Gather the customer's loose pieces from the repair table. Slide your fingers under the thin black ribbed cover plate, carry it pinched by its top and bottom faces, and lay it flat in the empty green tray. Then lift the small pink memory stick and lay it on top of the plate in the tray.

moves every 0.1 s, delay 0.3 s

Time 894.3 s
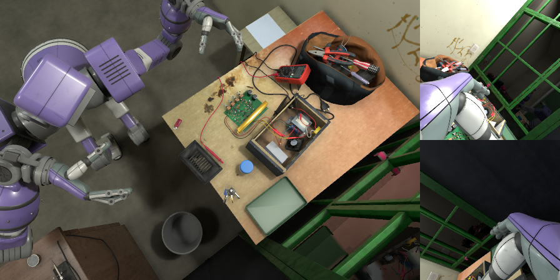C576 R446658272588514545542520412096t515488623i521606624m504606625r487607622e365699227 L509686367512521403401503489096t515512623i521394624m504394625r487393622e459750412

hold
R500497501 L500497500e497497502
R499490501e494487501 L499491501e493489506
R498481502e490478503 L499482502e489481510
R498475501e489473504 L499475502e489474511
R499470501499500499500e490470505 L499471501499500500500e491469512
R500475500e492474505 L500475500e493473510
R501480499500500500500e493479504 L500479499e494477507
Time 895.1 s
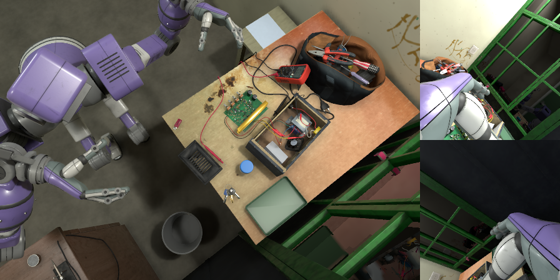C576 R445650273588514545542520412096t515488623i521606624m504606625r487607622e362690228 L509679368512521403401503489096t515512623i521394624m504394625r487393622e456742416

R501480499e494480504 L501480499e494477506
R500481499e494481504 L500481499e493478506
R501483499e494482504 L501483499501500500500e493478507
R501488498e493485503 L501487499e491481505
R501496498501500501500 L501494499e492489504
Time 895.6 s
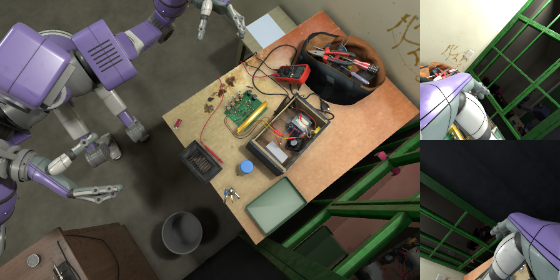C576 R445638273588514545542519411096t515488623i521606624m504606625r487607622e358679231 L509667368511520403401503489096t515512623i521394624m504394625r487393622e452729420

hold
hold
hold
hold
R500504499498498499500t500501500r500499500 L500500500
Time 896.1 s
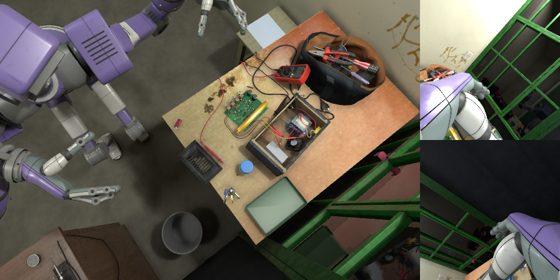C576 R446636272588515545542520412096t515488623i521606624m504606625r487607622e356675232 L509663367511521403401503489096t515512623i521394624m504394625r487393622e450724422

R499512497496495499500t500502501i500498501m500497500r500497500
R498524494494492498500t500508502i500494502m500496500
R498534492492488497500t500504501i500498501m500498500r500498500
R499544493491487496500t500504501i500499500r500497500
R500550494490487494500t500508502i500497501m500498501r500495500
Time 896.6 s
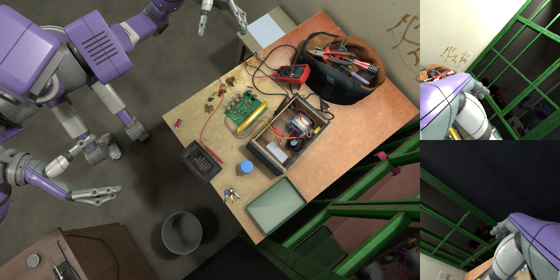C576 R445641271585516550548515414096t515491624i521603625m504604625r488604622e353681231 L509663367511521403401503489096t515512623i521394624m504394625r487393622e450724422

R501553498490488491500t500502500i500498500m500495500
R501554500490490490500t500502499i500500499r500495500
R502555504491493489500m500496500r500496500
R504556506491495488500t500502499i500501498m500495500r500495500
R506555508491497487500t500503500i500497498r500496500
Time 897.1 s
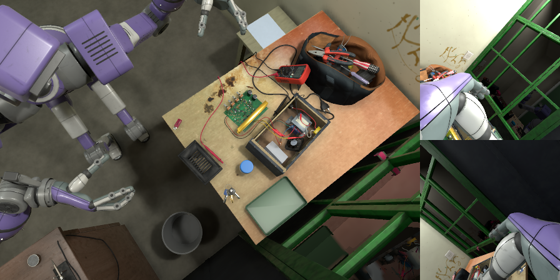C576 R445666269575516565566493425085t515498625i521596627m504599625r488598622e337707236 L509663367511521403401503489096t515512623i521394624m504394625r487393622e450724422

R506555509491499486500t500505500i500495498m500496500r500495500
R507553512491501485500t500505500i500499499m500495500
R508553513490502485500t500505500i500495500m500495500r500495500
R509551514489503486500t500504500i500495500m500495500
R509549513488504486500t500505500i500495500m500495500r500495500
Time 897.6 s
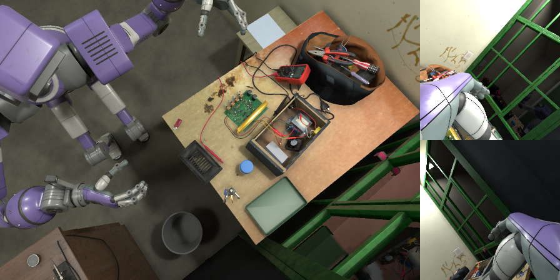C576 R448695274575510565564465432074t515503624i521592625m504592626r488591622e328729251 L509663367511521403401503489096t515512623i521394624m504394625r487393622e450724422

R510545513488505486500i500496500m500495500e507519522
R511541513487506487500t500507500i500495500m500498500r500495500e511510511
R512539511486507488500t501519498i500489499m500495499e515506505
R512535510486506488500t500503500i500496500m500495500r500496500e518506504
R511532510485505489500t499499500i500499500m500495500e521505503
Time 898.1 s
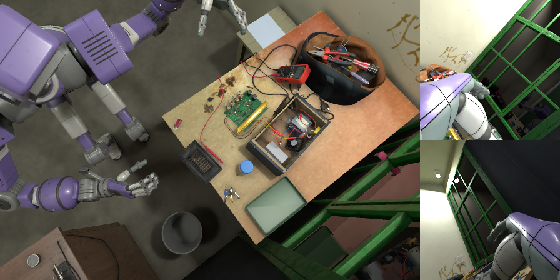C576 R453720280581503558546436438060t515510624i521584625m504585626r488584622e330741263 L509663367511521403401503489096t515512623i521394624m504394625r487393622e450724422

R512529510484505490500t499501500i500497500m500499500r500496500e522504503
R512525508484505491500t500500501i500498500m500498500r500498500e522504504
R512523507483505492500t500504500i500498500m500498500r500496500e523503503
R512521505483504492500t501514498i500493499m500494499e523499500
R512518504482504493500t500502500i500497500m500496500r500496500e524496496
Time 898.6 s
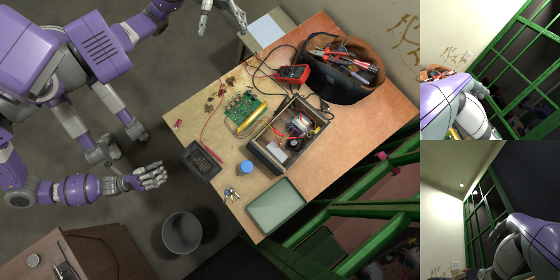C576 R459737285587501549526414456045t515518624i521577625m504580625r488579622e341744265 L509663367511521403401503489096t515512623i521394624m504394625r487393622e450724422

R512515503482503494500t500502500m500499500e522495495
R512513502482502495500t500505499i500496500m500497500r500497500e521495496
R512510501483501496500t500498500i500501500m500500501e520493495
R511508500484501496500t500503500i500498500m500498500r500498500e518491492
R508506499487501497500t500496501i500500501m500498500e513492493
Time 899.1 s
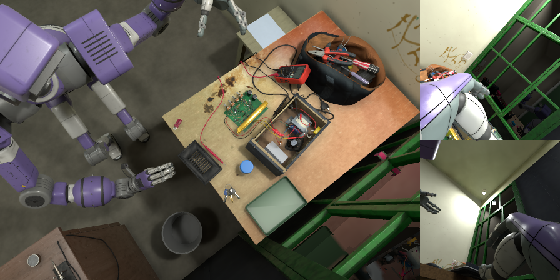C576 R466746287591505542512402485034t515525624i521572625m504575625r488574622e353743264 L509663367511521403401503489096t515512623i521394624m504394625r487393622e450724422

R505504499492501498500m500497500
R502501500
R501501500499500500500t500498500
hold
R500500500
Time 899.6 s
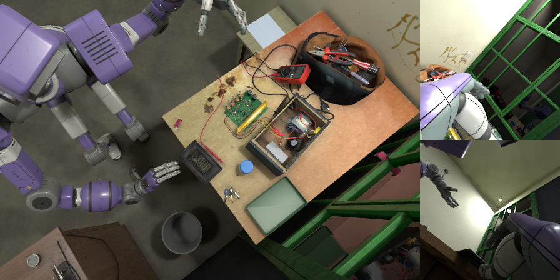C576 R470749287592508539507400504034t515523624i521571626m504572625r488572622e359740262 L509663367511521403401503489096t515512623i521394624m504394625r487393622e450724422

R500499501t500501500
R503499502t500501500
R507499503t500502500i500498500m500498500r500498500
R513499506t500504499i500496499e513497501
R516499507t500501500i500497500m500498500e517495501
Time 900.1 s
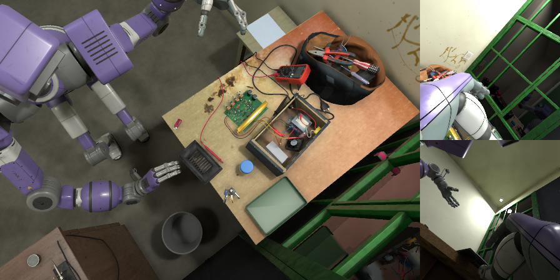C576 R470749287592508539507400504034t515523624i521571626m504571625r488572622e360740262 L509663367511521403401503489096t515512623i521394624m504394625r487393622e450724422

R517499508t500502500i500497500r500498500e518496503
R516499507t500507499i500495499m500498499
R513500506t500499500i500499500m500499500
R509500504t500499500i500502500m500499500
R505500502
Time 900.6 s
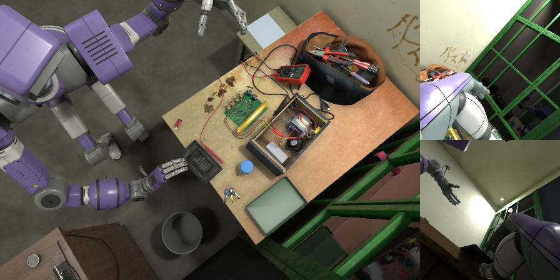C576 R478748290592508539507400504025t515527624i521566625m504569625r488569622e368738264 L509663367511521403401503489096t515512623i521394624m504394625r487393622e450724422

hold
hold
Rt500501500i500498500m500497500r500497500
Rt500503500i500495500m500495500r500495500
Rr500495500
Rt500503501i500495500m500495500r500495500
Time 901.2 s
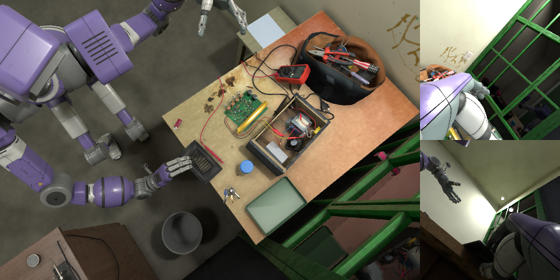C576 R480748291592508539507400504027t515526624i521568625m504568625r488568622e370738265 L509663367511521403401503489096t515512623i521394624m504394625r487393622e450724422

Rt500503500i500495500m500495500r500495500
Rt500504500i500495500m500495500r500495500
Rt500505500i500495500m500495500r500495500
Ri500495500m500495500r500495500
Rt500504500i500495500m500495500r500495500
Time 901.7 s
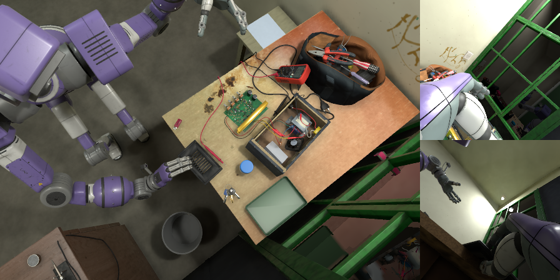C576 R480748291592508539507400504015t515530624i521560625m504560625r488560622e370738265 L509663367511521403401503489096t515512623i521394624m504394625r487393622e450724422

Ri500494500m500497500r500495500
Rt500504499i500497499m500499499r500495500
Rt501512496i500495497m500497498r500498499
Rt502519493i500492495m500496497r500497498
Rt502519493i499491496m500495498r500496498
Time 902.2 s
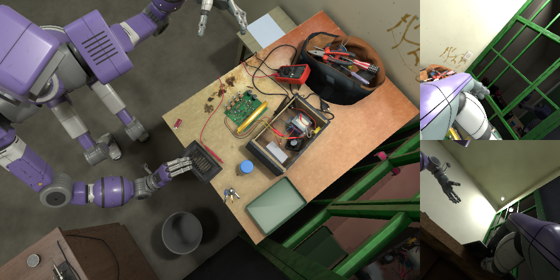C576 R480748291592508539507400504006t515534625i521554626m504555626r488554622e370738265 L509663367511521403401503489096t515512623i521394624m504394625r487393622e450724422

Rt502519493i499490496r501496498
hold
Rm500494497
Rr500497499
hold
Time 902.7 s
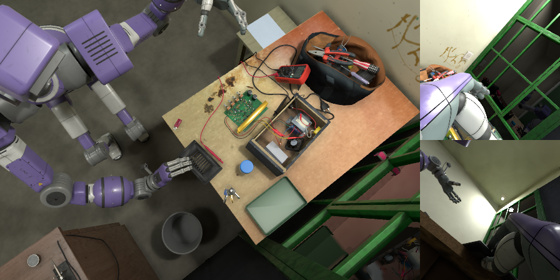C576 R480748291592508539507400504004t515536624i521554625m504554625r488554622e370738265 L509663367511521403401503489096t515512623i521394624m504394625r487393622e450724422

Lt500499500i500501500r500501500
R500497500 L500500497500501498500m500501500
R500493500 L501500493499502495500t500498501i500502501m500503500r500502500
R500486500501500500500r501496498 L502500486498504491500r500502500
R501480500502501498500 L502500480497506487500t500497501i500503501m500502500r500503500
R503473498506501494500 L502499476497508484500m500503500r500503500
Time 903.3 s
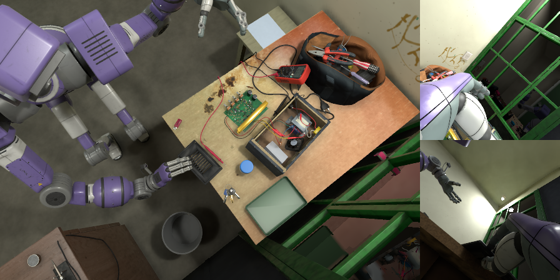C576 R480746291592508539507400504003t516536624i521554625m503554625r487553622e370738265 L509663365510520403401508491096t515510623i521396625m504396625r488395622e450725421

R506469498509501491500 L502498473497508483500t500495500i500503500
R508462496511500488500t499517494i499487495m501496498r499500500 L502497470497508482500t500495501i500502500m500501500r500504500
R509458494512499487500 L501497467498507482500t500487502i500507501m500503500r500506500
R509455490512496487500 L501496465499507482500t500497500i500504500m500505500r500504500
R509454488511494487500 L500495464500507482500t500499499i500504500m500505500r500505500
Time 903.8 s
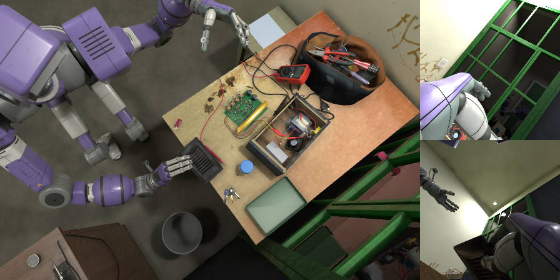C576 R483732290592493538496400492003t517537624i521556626m504553625r488551621e372738266 L510662353502513401406534502090t515505624i521400625m504399625r488399622e453732412

R509452485509492488500t499516494i500486494r501499500 L500494462501506482500t500501499i500502499m500505500r500504500
R509451484508490490500e525474492 L499493460502505482500t500498499i500503499m500505500r500505500
R508449482506487492500e525464484 L498492458502505482500t500496500i500504500m500505500r500505500
R508450481505487495500e524458481 L498492457503505482500t500495500i500506500m500505500r500505500
R508450480503487497500e521456482 L498491457504504482500t500495500i500506500m500505500r500505500
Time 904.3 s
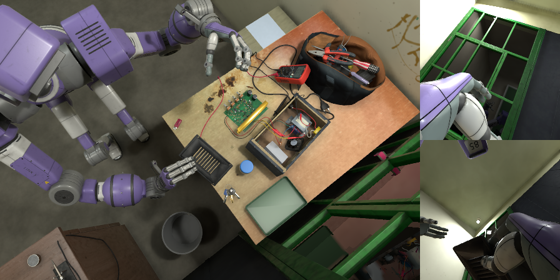C576 R487706284583466545477407472003t517537624i522556626m504554625r487552621e384730265 L509659333495515401423563513078t515499624i521407625m504406625r488407622e462733404

R508449479501487498500e518458486 L497490457505504481500t500495500i500505500m500505500r500505500
R508450479500487501500e515461489 L496491458506503482500t500496500i500506500m500505500r500505500
R508449480499486503500e512460492 L496491458506502482500t500493500i500506500m500507500r500505500
R507450480497487506500e510461492 L495492460507501482500t500496500i500505500m500505500r500505500
R507455483496489507500t498516494r500498499 L495493464507500483500t500494500i500505500m500507500r500505500
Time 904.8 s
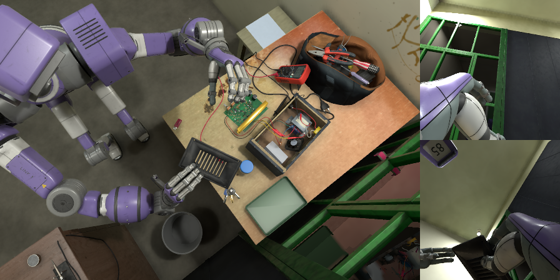C576 R490679274567461562481409463003t517537624i522555626m504554625r488552622e395708257 L508655310493524403449583524062t515492624i521416625m504414625r488415621e476725399

R506464486496492506500 L495494468508499483500t500491500i500505500r500505500
R504477492497495505500 L496496474507499484500t500494500i500505500m500505500r500505500
R502490496 L497498483505499488500i500505500m500505500r500505500
R500497498 L498499491503499493500t500497500i500504500m500505500r500505500
L499500496502499497500t500498500i500501500m500501500
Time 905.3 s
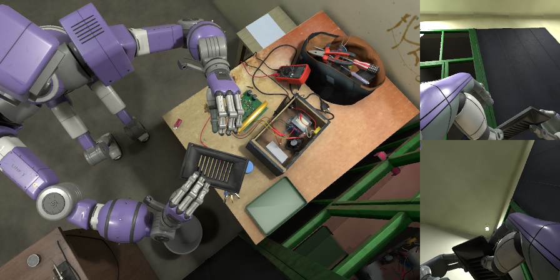C576 R493659267558472576497406467003t516537624i522555626m504554625r487552621e399691255 L506652292503538407477590536043t515482624i521424625m504423625r488423622e487707398

Lt500486498i500507499m500503499
Lt500499500i501500500m500501500
Lt500491498i500506499m500504499
L500500500t500504501i500498501m500501501
L500500496
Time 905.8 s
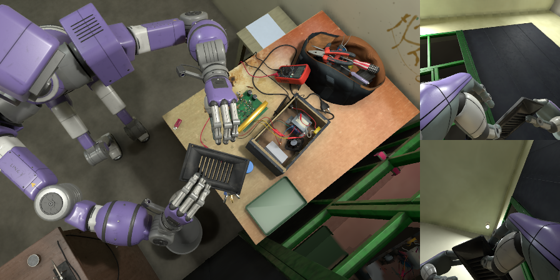C576 R493659266559472576498406467003t516537624i522555626m504554625r487552621e399691255 L505652289506540409483591539028t515473624i521431625m504429625r488428622e488703398

L499501492501501501500t500504501i500499501m500500501r500502500
Rt497516494i498486494r501497499 L499503488m500501500
L500505485501501501500t500499500r500502500
L500507483t500498500i500501500m500502500r500502500
L500507484i500502500e505491495
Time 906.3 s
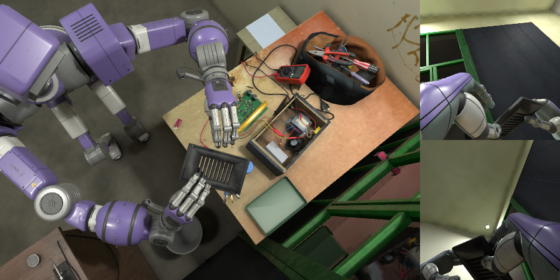C576 R493659266559472576498406467003t516537624i521555626m504554625r488552621e399691255 L505653286505541409483590540031t515476624i521431626m504430626r488430621e489700398

L500505487t500496499i500504499m500502499
L501503491t500499500i500501500m500501500
L501502496
L500501499i500499500
hold
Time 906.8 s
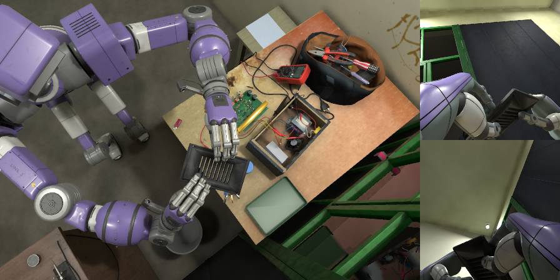C576 R493659266559472576498406467003t516537624i520556625m504554625r488551621e399691255 L505656279504542409482590540025t516473624i521434625m504432625r488431621e492696396

Lt500498500i500504500m500503500r500502500
Lt500495500i500505500m500506500r500505500
Li500505500
Lt499496500i500506500m500506500r500505500
Lt499496500i500506500m500506500r500505500
Lt500496500i500506500m500506500r500505500
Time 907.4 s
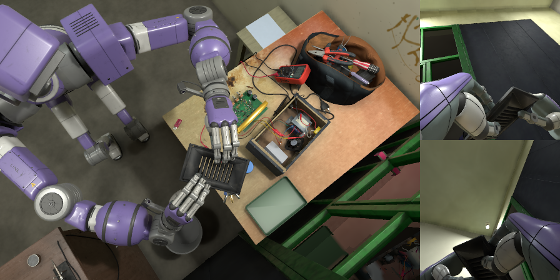C576 R493659266559472576498406467003t516537624i520556625m504554625r488551621e399691255 L505656279505542409482590540019t516471624i521437626m504437626r488435622e492696396

Lt500495500i500506500m500506500r500505500
Lt500495500i500506500m500506500r500505500
Lt500497499i500503499m500501499r500507500
Lt501489496i499506497m500502498r500507500
Rt496516494r500499499 Lt502482493i499509496m500504497
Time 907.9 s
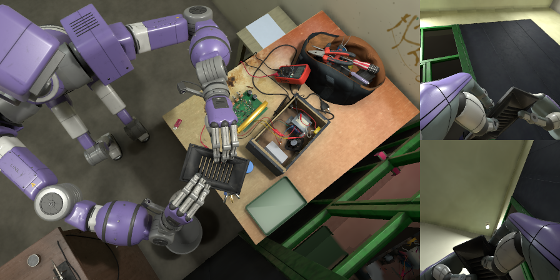C576 R493659266559472576498406467003t516537624i520556626m504554625r488551621e399691255 L505656279505542409482590540006t515466625i521445626m504445626r488442622e492696396

Lt502481492i499510495m500505497r500503499
Lt502481493i499511496m500506498r500504498
Lm500505498
R500500500 Li500511496
hold
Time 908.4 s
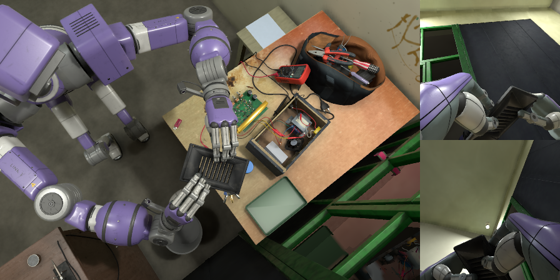C576 R493659266559472576498406467003t516537624i520556626m504554625r488551621e399691255 L505656279505542409482590540004t515465624i520446625m504446625r487448622e492696396

hold
Rt498508497i500492497m500498499r500499500
Rt501500500i500500501m500499500r500499500
Rt500499500i500501500m500501500r500501500
Rt499499500i500501499m500502500r500503500
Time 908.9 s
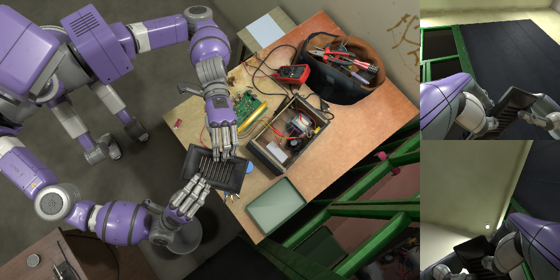C576 R493659266559472576498406467003t516537624i520556626m504554625r488551621e399691255 L505656279505542409482590540004t515465624i521446626m504447625r487448622e492696396

Rt499498500i500502499m500503500r500504500
Rt499498500i500503500m500503500r500504500
Rt499493500i500508500m500509500r500509500
Rt499492500i500506500r500509500
Rt499495500i501503500r500508501
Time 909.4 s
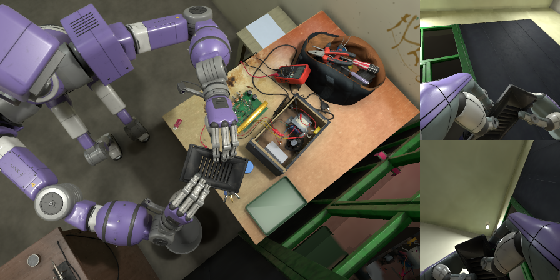C576 R493659266559472576498406467009t516534624i520559626m504556625r488554621e399691255 L505656279505542409482590540003t515465624i521446626m504447625r487449622e492696396

Rt499500500
R499501498t500501500i501501500m500502500r500503500
R496502495r500502500 Lt500481493r501503499
R491504489t500497500i500504500m500504500r500504500
R486505484
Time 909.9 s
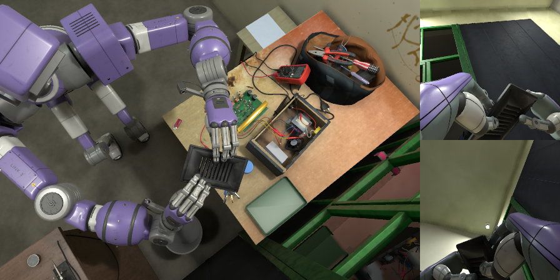C576 R493659266559472576498406467022t515527624i521565626m504565625r488565622e399691255 L505656279505542409482590541003t515465624i521446626m504447625r487449622e492696396

R479504481t500495500i500505500m500505500r500505500 L502502499501500501500
R471500483t500494500i500505500m500505500r500506500 L505505497502498502500
R464494487i500504500m500504500 L510510493505496504500
R460489492t500493500i500507500m500507500r500507500 L517517488509494506500
R465488496t500496500i500504500m500504500r500504500 L524524484512492506500
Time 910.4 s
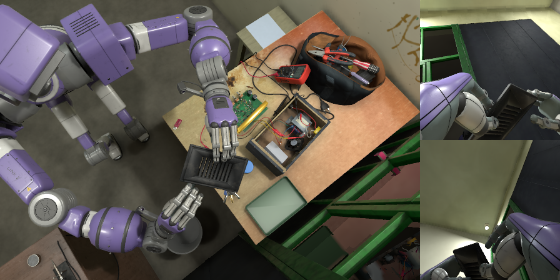C576 R486660259559472576498406467032t515524624i521570626m504570625r488571622e390692247 L506657279504543410481589541003t515465624i521446626m504447625r487449622e492696396

R474490497t500494500i500506500m500506500r500506500 L528529482514490506500
R486495499 L530532481514489504500
L532534480515488502500
R499500500 L531534481514488499500
L531536481514488497500
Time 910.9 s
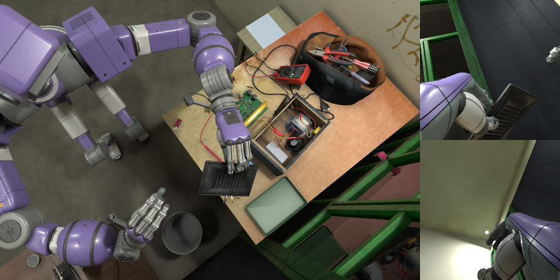C576 R469656256559472576498406467048t515515624i521579626m504579625r488579622e372691237 L517669272511560421467577554003t515465624i521446626m504447625r487449622e496698385

L532538481514488495500
R500500500 L532537481513488493500
L531538482512488491500
L530539483511489490500
L531541483511490488500
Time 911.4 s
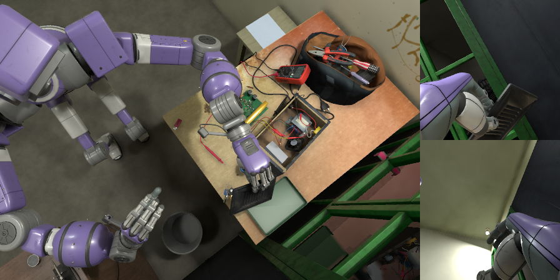C576 R469656256559472576498406467052t514514624i521580626m504580625r488581622e372691237 L534689262528577443457564564003t515465624i521446626m504447625r487449622e497704368

L531541483510491487500
L528541485508494486500t499481493i499512495m501503498r501504498
L524540488505497485500
L519535491504500487500
L512525494502502490500
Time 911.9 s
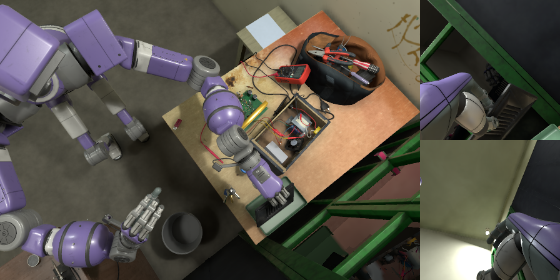C576 R469656256559472576498406467052t514514624i521580626m504580625r488581622e372691237 L551709254552578465457559568003t515465624i521446626m504447625r487449622e494711354

L506514497501502494500
L503506500
hold
hold
hold
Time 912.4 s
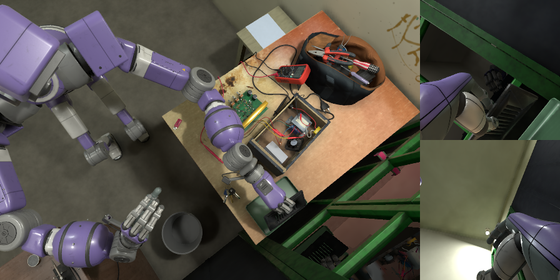C576 R469656256559472576498406467052t514514624i521580626m504580625r488581622e372691237 L559722250565569469468562571004t515465624i522446626m505447625r488449622e491716351

L500504499501499501500
L500508497502498503500m500503499
L501514496503497504500
L501516496503496505500
L501515497
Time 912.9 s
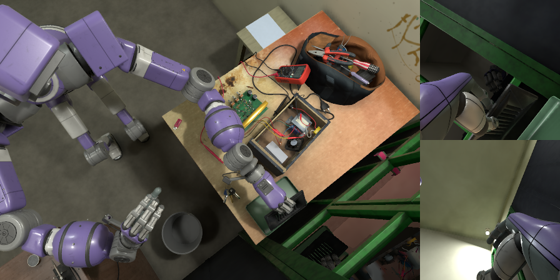C576 R469656256559472576498406467052t514514624i521580626m504580625r488581622e372691237 L559724250564570470467561572004t515465624i522446626m505447625r488449622e491716350

L500512498e499501497
L500509500
L500506501500499500500t499486495i499509496m500502499r500503498
L500504501500497503500t500495499i499503499m500501500r500501499
L500502501499495505500t500501500i500499500m500499500r500499500
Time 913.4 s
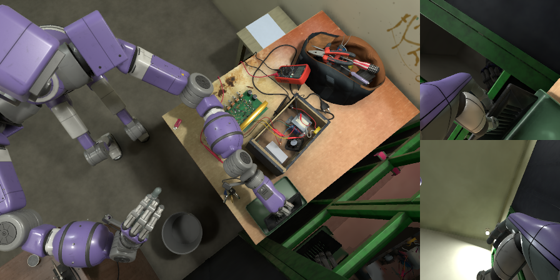C576 R469656256559472576498406467052t514514624i521580626m504580625r488581622e372691237 L559731249562575475461557572004t515465624i522446626m504446625r488449622e489717347

L500502502497492508500t500501500i500499500m500498500r500498500
L499504503497489510500t500499500i501500500m500500499r501500500
L500506504497488511500t500499500i500499500m500499500r500499500
L501506504497488511500t500501499i500497500m500497500r500498500
L501507506497488511500t500507499i500490500m500490500r500487500
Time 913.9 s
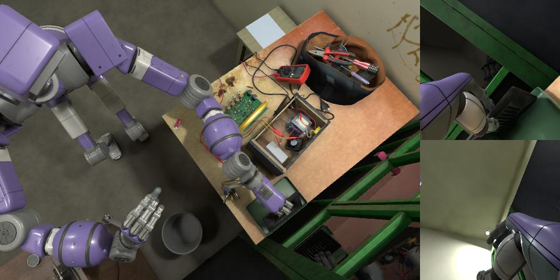C576 R469656256559472576498406467052t514514624i521580626m504580625r488581622e372691237 L559733250557579478449555567008t515467625i522445626m504445625r488447621e488718344

L500509506497487511500t500501499i500496500m500495500r500490500
L501511506496487511500t500505499i500494500m500493500r500489500
L502511505496488511500t500504500i499497500r500496500
L503511504497489511500t500510500i499491500m500491500r500493500
L503510503498491509500t500505500i499496500m500495500r500498500
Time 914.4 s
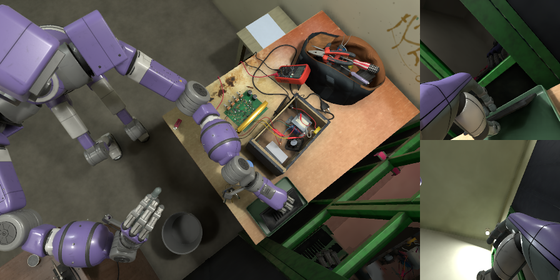C576 R469656256559472576498406467052t514514624i521580626m504580625r488581622e372691237 L559738253544589485426545549019t515472624i522438626m504438625r488437621e485719338

L501506503499494505500t500508499i500493500m499491500r500494500
L500502504i500496500m499494500r500496500
L499499504t501508500i500493500m500492500r500493500
L499499504t501506500m500497500
L498500504i500495499m500497500r500495500
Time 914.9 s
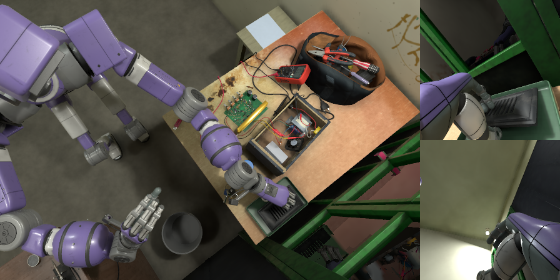C576 R469656256559472576498406467052t514514624i521580626m504580625r488581622e372691237 L559743255533594487413535535041t515484624i521429626m504427625r488428622e484718334

L498499504t500500501m500499500
L498494504t499499501i500498500
L497488505t499500500i500497500m500499500r500498500
L494483505t499499500
L490479505t500501500i500496500m500496500r500496500
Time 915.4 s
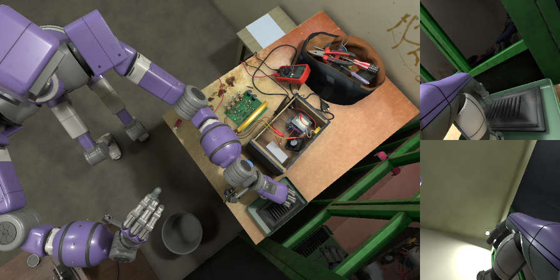C576 R469656256559472576498406467052t514514624i521580626m504580625r488581622e372691237 L559742257533594487413535535053t516489624i521422625m504421625r488421622e485719337

L484471506r500496500e506496509
L481465507m500497500
L483467507t500502500i500497500m500497500r500497500
L487476505i500498500
L493487503
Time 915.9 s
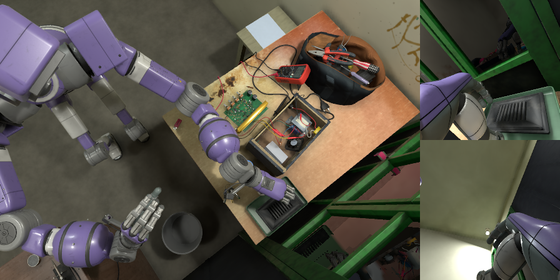C576 R469656256559472576498406467052t514514624i521580626m504580625r488581622e372691237 L552728260533593487413536535057t515489624i521417625m504417625r488416622e487718341

L498495501
hold
hold
hold
Lt500503501i499497501m500505499r500501500
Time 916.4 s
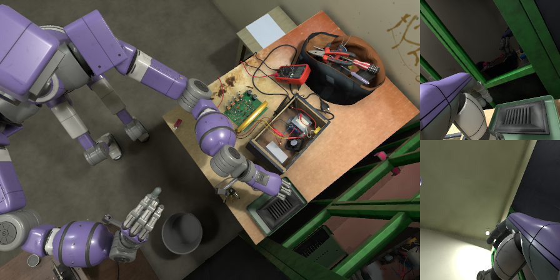C576 R469656256559472576498406467052t514514624i521580626m504580625r488581622e372691237 L549722262533594487413535535061t515491624i521415625m504415625r488415622e488717341

Lt500509501i498490501m501521490r500516496
Lt500515500i496486500m501534472r501538478
Lt500517498i495486498m502532458r502540459
Li498489498m499518467r502525457
Li498493498m501507479r501508471
Li498498499m501501491r501502488
